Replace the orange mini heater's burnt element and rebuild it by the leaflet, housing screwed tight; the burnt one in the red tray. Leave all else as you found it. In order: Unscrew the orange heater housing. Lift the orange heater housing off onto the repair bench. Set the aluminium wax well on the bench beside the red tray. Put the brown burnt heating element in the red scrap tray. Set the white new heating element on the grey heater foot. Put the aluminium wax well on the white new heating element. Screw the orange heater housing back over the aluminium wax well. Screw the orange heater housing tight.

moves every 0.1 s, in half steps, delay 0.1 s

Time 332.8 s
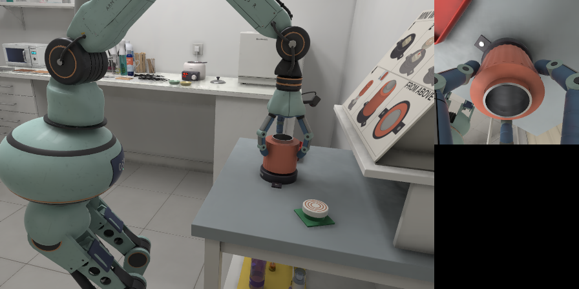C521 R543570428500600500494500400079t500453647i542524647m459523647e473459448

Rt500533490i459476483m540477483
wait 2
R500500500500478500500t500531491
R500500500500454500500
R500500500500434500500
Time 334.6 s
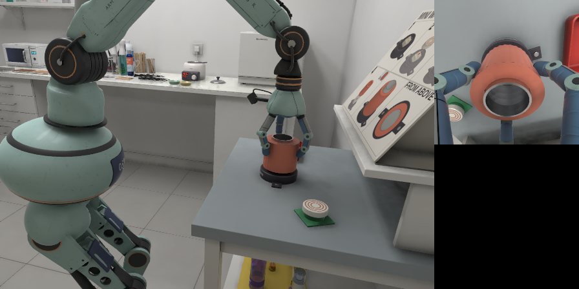C521 R543570428500600500583500555076t500455646i540524646m460523646e473458447

R500498500500394500500
R500498500498398501500
R500498500498396501500
R500498500500398500500
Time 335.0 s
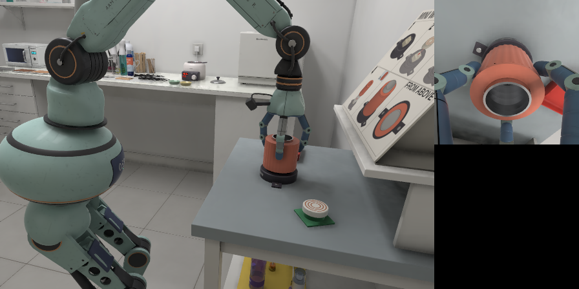C521 R543569428500600500520500598076t500455646i540524646m460523646e473458447

R500498500500400500500
R498496501498404501500
R498496501498412501500
R500494500499432498500
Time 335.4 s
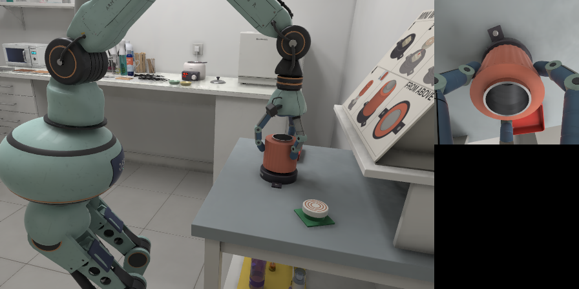C521 R543569428500600500447500585076t500454646i540524646m460522646e473458447

R500494500499450498500
R500498500500474500500
hold
hold
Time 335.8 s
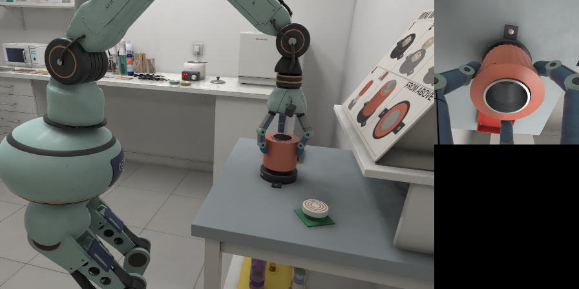C521 R543568428500600500419500559076t500455646i540524646m461523646e473458448

Ri461476483m540480483
R500496500
R500478500
R500454500
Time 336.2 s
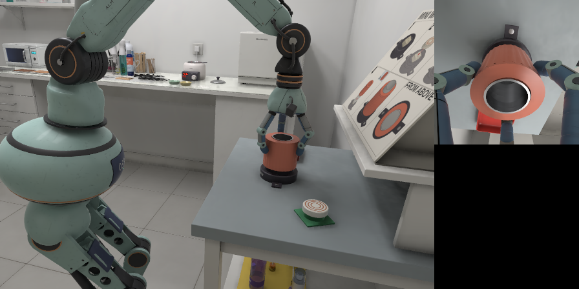C521 R543568428500600500419500559076t500455646i541524646m461523646e473458448

R498426501
R497406499
R493402493500502500500
R486406483500506500500
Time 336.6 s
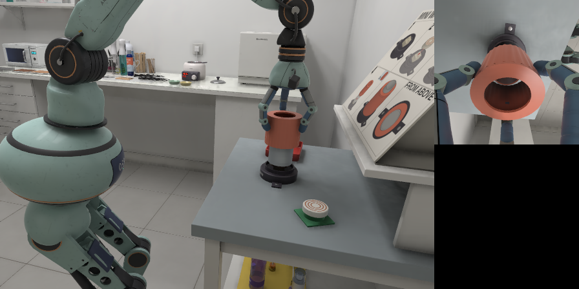C521 R543551428501600500419500559076t500455646i541524646m461523646e467453449

R472438466499510503500
R461476451499514503500
R451516439500518500500
R446544435500520500500
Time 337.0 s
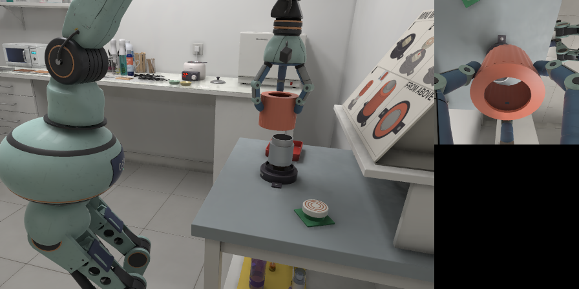C521 R536540420500600500425500566076t500455646i541524646m461523646e460447448

R447562437500520500500
R453576443500518500500
R465588456498514501500
R478592472498508501500
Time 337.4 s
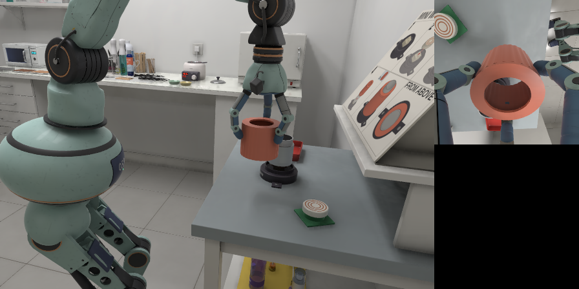C521 R526555407500600500435500576076t500455646i541524646m461523646e459447442

R487592485
R494580495500502500500i460478484m539479483
R496556498
R500532500t500524494i469482490m531483489
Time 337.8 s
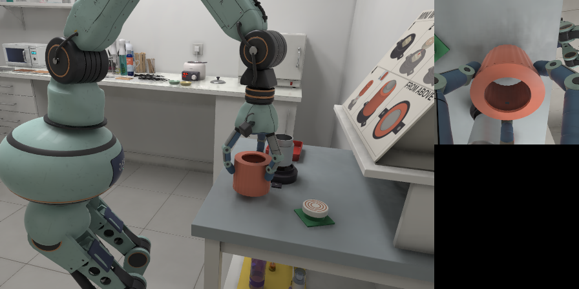C521 R523574404499600501437499578076t500455646i541524646m461523646e465454437

R500516500t500508499i489493499m511494499
Rt500499500i501500500m499501500
Rt500497500i503501500m498502500
Rt500495500i504502500m496503500
Rt500494500i505503500m495503500
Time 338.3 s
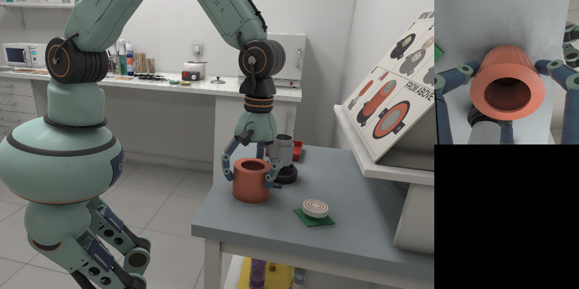C521 R523577404500600500437500578081t500452646i543525647m458525646e467456436

Ri504502500m495502500
Ri501501500m497501500
Rm499500500
Ri499499500
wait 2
R500480500500502500500
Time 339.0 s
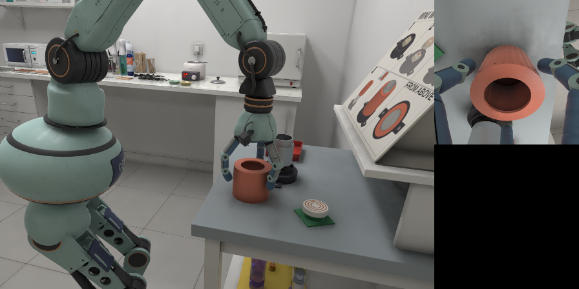C521 R523577404500600500437500578091t500447646i546527647m454527647e467456436

R501456502500504500500
R505428507500508500500
R513412515500510500500t500501500i499500500m501499500
R529416536500512500500t500505500i494497500m506496500
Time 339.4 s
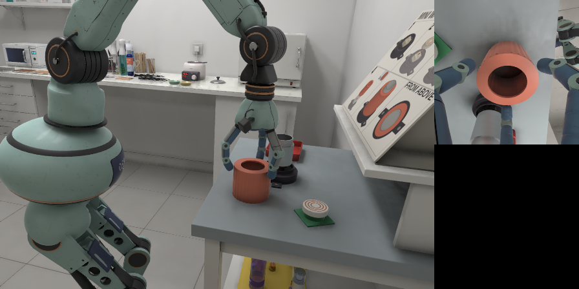C521 R523568404500600500440500580090t500447646i546526647m454527647e463452438

R546436556500512500500t500504500i497498500m503498500
R554460565500510500500t500510500i488493499m512493499
R554478565500510500500t500503500i498499500m502499500
R550492562501508502500t500508500i491495499m510495499
